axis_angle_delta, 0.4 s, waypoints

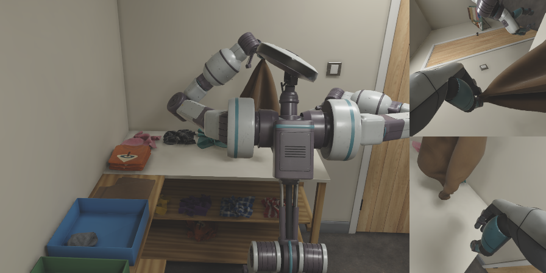R 630 -222 1005, 1 0 -100, 90 44 1, 35, tips 22 30 153, 30 85 155, 6 86 155. L 710 49 1397, 93 9 -35, -10 100 0, 0, tips 21 -45 154, 31 -64 155, 6 -60 153. Base. Camera -1295 239 1815, 91 6 -41, 6 -100 0

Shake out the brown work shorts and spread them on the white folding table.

right position: 1.4 1.1 2.5; rotation: 0.89 0.45 0.05 9.0; gripper: 3.5; thumb: 0.0 0.0 0.0; index: 0.0 0.0 0.0; middle: 0.0 -0.1 -0.1
left position: -0.4 0.4 0.0; rotation: -0.01 -0.01 -1.00 6.0; thumb: 0.5 -3.7 -1.6; index: -0.3 2.6 -1.2; middle: 0.1 0.8 -0.5
base: 0.0 0.0 0.0
